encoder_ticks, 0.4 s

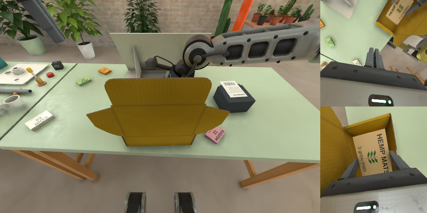R joints 103 30 -105 111 -75 55 -15, 386 2 119, -1 41 -91, 100 2 0, 87. L joints 129 52 -98 95 -60 101 -23, 417 232 334, 6 -16 -98, -94 -35 0, 3. Torso joints 314. Base. Head 0 48. Camera 119 0 426, 67 0 -74, 0 -100 0
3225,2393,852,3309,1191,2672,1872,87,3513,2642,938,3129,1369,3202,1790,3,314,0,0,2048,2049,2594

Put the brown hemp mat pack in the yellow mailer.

3177,2384,818,3303,1131,2629,1880,77,3513,2642,938,3128,1369,3202,1790,7,314,0,0,2048,2048,2593
